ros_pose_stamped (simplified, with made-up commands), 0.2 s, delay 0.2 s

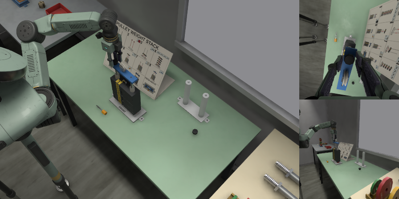R 627 7 340, 0 0 -100, 98 22 0, 37. Base. Camera 82 -828 1418, 39 42 -82, 72 -69 -1
pose: {position: {x: 0.6273, y: 0.0066, z: 0.3403}, orientation: {x: -0.625, y: -0.780, z: 0.000, w: 0.000}}
gripper: {position: 0.0367}
base: {forward: 0.0000, left: 0.0000, turn_left: 0.000}

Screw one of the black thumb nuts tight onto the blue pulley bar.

pose: {position: {x: 0.6275, y: 0.0062, z: 0.3397}, orientation: {x: -0.607, y: -0.794, z: 0.002, w: 0.000}}
base: {forward: 0.0000, left: 0.0001, turn_left: 0.000}
